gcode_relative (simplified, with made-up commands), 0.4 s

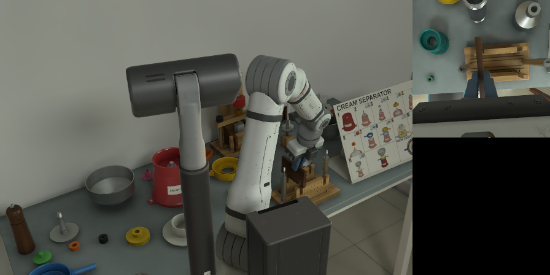R 376 -339 158, 30 5 -95, 16 -99 0, 9. Base. Camera -739 355 1065, 81 -28 -52, -36 -93 -6

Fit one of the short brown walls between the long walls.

G91 G1 X0.7 Y-1.1 Z-5.4 A0.0 B0.0 C0.0 S0.5
